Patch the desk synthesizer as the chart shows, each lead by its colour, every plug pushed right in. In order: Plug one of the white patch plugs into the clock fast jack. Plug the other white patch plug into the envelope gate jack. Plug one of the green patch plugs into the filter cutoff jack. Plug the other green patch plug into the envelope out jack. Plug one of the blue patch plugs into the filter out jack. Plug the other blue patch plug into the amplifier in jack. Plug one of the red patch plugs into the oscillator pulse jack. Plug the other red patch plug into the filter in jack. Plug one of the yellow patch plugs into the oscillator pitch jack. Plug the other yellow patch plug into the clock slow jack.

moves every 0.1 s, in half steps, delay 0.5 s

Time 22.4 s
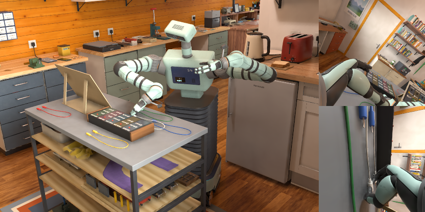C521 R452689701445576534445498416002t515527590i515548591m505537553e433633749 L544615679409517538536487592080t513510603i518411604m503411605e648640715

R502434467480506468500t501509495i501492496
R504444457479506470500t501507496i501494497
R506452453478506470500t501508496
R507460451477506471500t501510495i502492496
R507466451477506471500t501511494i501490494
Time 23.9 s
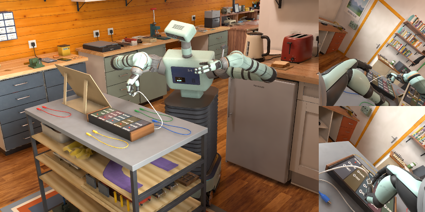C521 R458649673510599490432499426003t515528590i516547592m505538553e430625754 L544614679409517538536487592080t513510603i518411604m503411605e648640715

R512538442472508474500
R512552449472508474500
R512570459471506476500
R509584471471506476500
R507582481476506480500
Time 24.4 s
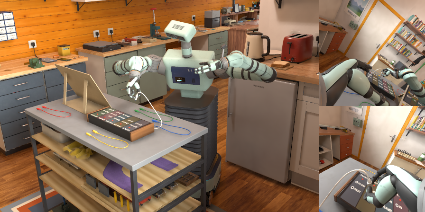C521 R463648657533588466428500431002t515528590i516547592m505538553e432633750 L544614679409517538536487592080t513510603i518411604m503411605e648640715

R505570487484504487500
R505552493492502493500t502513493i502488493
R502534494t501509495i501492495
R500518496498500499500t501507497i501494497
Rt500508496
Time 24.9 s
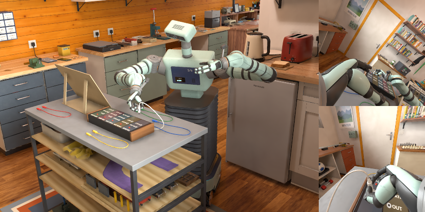C521 R466662644548567443423500436002t515528590i516547592m505538553e433649749 L544614679409517538536487592080t513510603i518411604m503411605e648640715

Rt499509495i501492496
Rt500511495i502490495
R497510497t499512494i502489494
Rt499514493i501488493
Rt500515492i499487492
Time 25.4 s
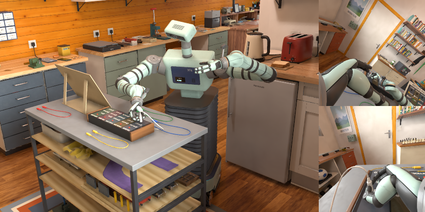C521 R468672643551558437422500437003t517528590i516548592m505538553e434658751 L544614679409517538536487592080t513510603i518411604m503411605e648640715

Ri500487491
hold
hold
hold
R487502512
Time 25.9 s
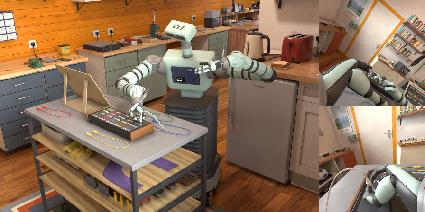C521 R468672642551558436422500437002t516528590i518547592m505538553e434658751 L544614679409517538536487592080t513510603i518411604m503411605e648640715

R474496526
R467488534
R467484534
R475488525e467482530
R484494513
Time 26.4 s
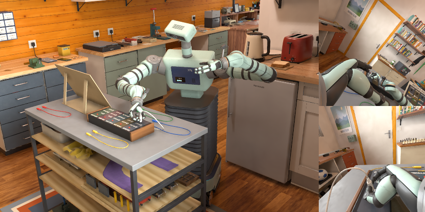C521 R468672642551558436422500437002t515528590i516548592m505538553e434658751 L544614679409517538536487592080t513510603i518411604m503411605e648640715

R490500504t502510495i502490493
Rt502506498i501494496
Rt501506497
hold
hold
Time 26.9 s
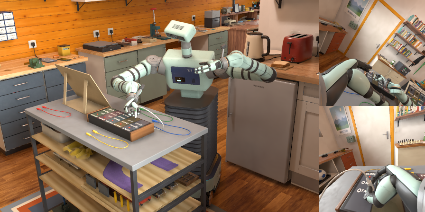C521 R461669651551558436422500438002t515528590i516547592m505538553e426656758 L544614679409517538536487592080t513510603i518411604m503411605e648640715

R499502497
R499500497
R499500497
hold
R499502497
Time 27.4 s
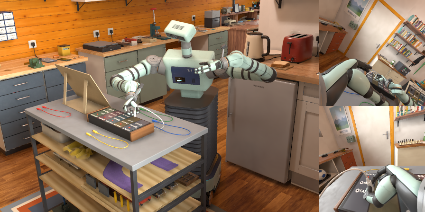C521 R460668652551558437422500437002t516528590i516548592m505538553e425656759 L544614679409517538536487592080t513510603i518411604m503411605e648640715

hold
R497502497
hold
hold
hold
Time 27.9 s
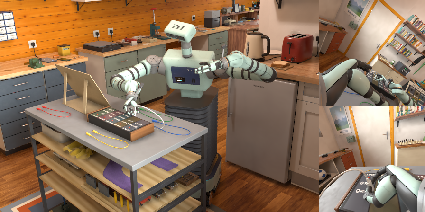C521 R460668652551558437422500437002t516528590i516547592m505538553e425655759 L544614679409517538536487592080t513510603i518411604m503411605e648640715

hold
hold
hold
R498504499
hold
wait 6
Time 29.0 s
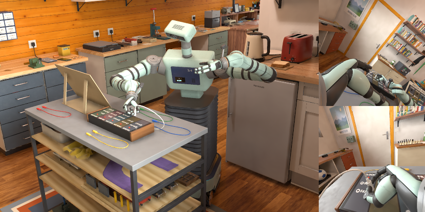C521 R460667652551558437422500437002t516528590i516547592m505538553e425655759 L544614679409517538536487592080t513510603i518411604m503411605e648640715

hold
R510506476493500495500
R521508457485500488500
R529510449482500486500t501507497i501492495
R525512452482500486500t501508496i501491494
R518516464487500490500t501510496i501490494
R511518478491502494500t501511495i501489493
R504514489t501510495
Rt500506498i500493496
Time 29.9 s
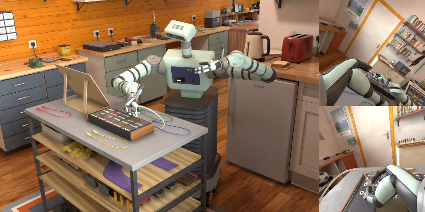C521 R463668648553553434422500437002t516528590i516548592m505538553e428658757 L544614679409517538536487592080t513510603i518411604m503411605e648640715

hold
hold
Ri501494496
hold
hold
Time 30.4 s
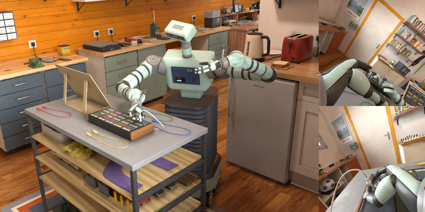C521 R468670640556542429422499438002t516528590i517547592m505538553e435664752 L544614679409517538536487592080t513510603i518411604m503411605e648640715

R496506494
R495510491
R497512492
R498512495
R499512497
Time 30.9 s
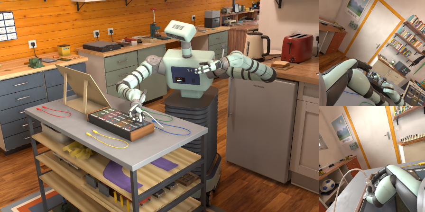C521 R468670640556542429422499438002t516528590i515547592m505538553e435664752 L544614679409517538536487592080t513510603i518411604m503411605e648640715

R497510497
R497508497506500513500
R498506499511500526500e491472496
R498504499513500531500
R499504497512502530500
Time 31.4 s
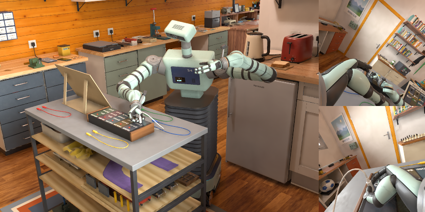C521 R467672639556542429422499438002t516528590i515547591m505538553e436665752 L544614679409517538536487592080t513510603i518411604m503411605e648640715

R497504497508502518500
R497506497504500506500
Rt499508496i502492496
Rt499510495i502491495
Rt499511494i502490494
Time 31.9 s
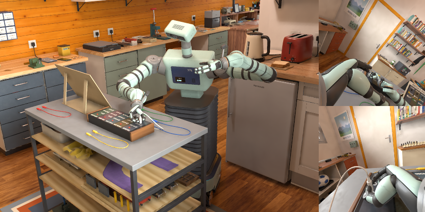C521 R467673640549554432422491438003t517528591i515547591m505538553e436661750 L544614679409517538536487592080t513510603i518411604m503411605e648640715

R495504496t498513493i501489493
Rt499515492i502487492
hold
Rt499518490i503485490
Rt499519488i504483488
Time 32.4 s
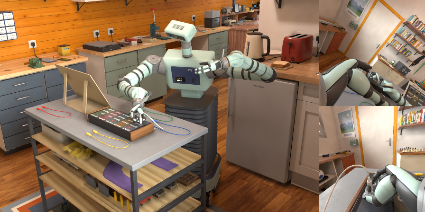C521 R467673640543561434423486438003t518527591i517547591m505538553e436659749 L544614679409517538536487592080t513510603i518411604m503411605e648640715

Rt499521487i504482487
R497508497
R496510499
R496512499
R496514499
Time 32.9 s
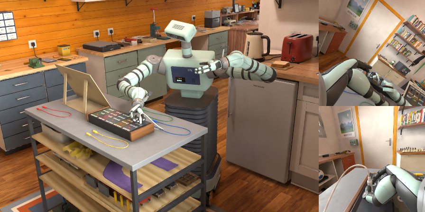C521 R467673640543561434423486438002t518528591i516547591m505538553e436659749 L544614679409517538536487592080t513510603i518411604m503411605e648640715

R496514499
R496516499
R496518499
R496518499
R497520497
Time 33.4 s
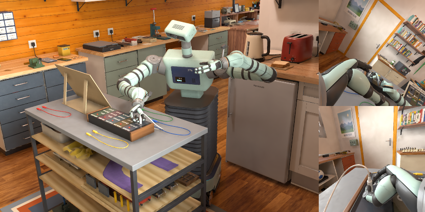C521 R467674640543561433423486438002t518528591i516547591m505538553e436659750 L544614679409517538536487592080t513510603i518411604m503411605e648640715

R497522497
R497522497
R497524497
R496520499
R496522499
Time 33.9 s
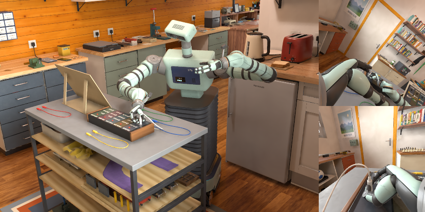C521 R467675640543561433423486438002t519529591i516547591m505538553e436660750 L545614679409517538536487592080t513510603i518411604m503411605e648640715

R496524499
hold
hold
hold
R497510497t498510494i502489494
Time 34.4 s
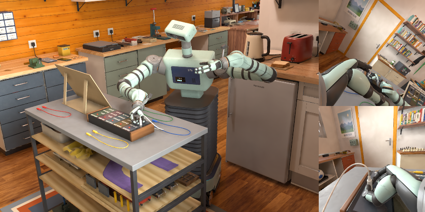C521 R467676640543561433423486438001t519529591i516548591m505538553e436661750 L545614679409517538536487592080t513510603i518411604m503411605e648640715

R498502495501500498500t499500500i500499500
R498500495t500499500i500501500
R496498499t500499500i500502500
R489492513t500498500i500503500
R478482528500500500500i500503500e458484531
R469460539506500502500t498492501i499508500m500499504
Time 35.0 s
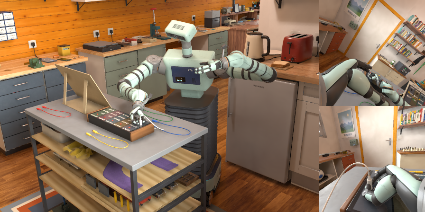C521 R467677640543561433423486438001t520529591i515548592m505538553e436661750 L545615679409517538536487592080t513510603i518411604m503411605e647640715

R465442544513502505500t495488500i498513499m500500505
R471436536522504509500t494484500i498516499m500500506
R478442528529504514500t495486505i498518506m500500505
R483450526533504515500t497485510i499518512m500499504
R485456526535504516500t499484512i500515513m500499503
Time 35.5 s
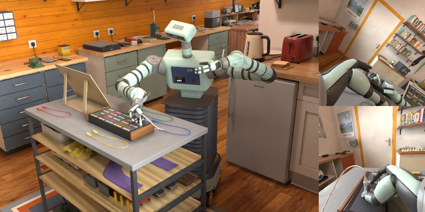C521 R465674644543561433423486438005t520527591i515551592m505538553e432660753 L544614679409517538537487592080t513510603i518411604m503411605e648640715

R486462531535504516500t500483507i500511506m500500502
R487470533534504518500i501506501
R490476535534502518500t499495500i500504499
R492482538534502518500t499498500
R491488539534500518500
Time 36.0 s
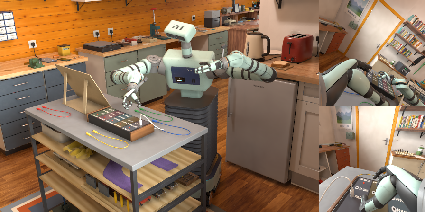C521 R458658654534577446422491438037t514507597i512575599m505537560e427645755 L544614679409517538536487592080t513510603i518411604m503411605e648640715

R491494539534500518500t500499500
R491500539534500518500
R493506538534500518500
R493512538534498518500
R492518538532498517500
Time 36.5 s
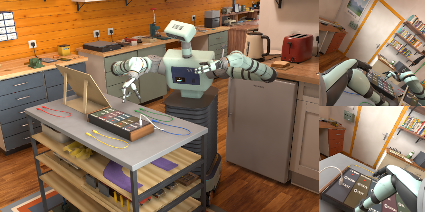C521 R455650665519594472421498439059t513490604i513588604m505537562e429632753 L544614679409517538536487592080t513510603i518411604m503411605e648640715

R492524536532498517500
R493528534534498518500
R494532532534496518500
R494536532532496517500
R492540531532496517500
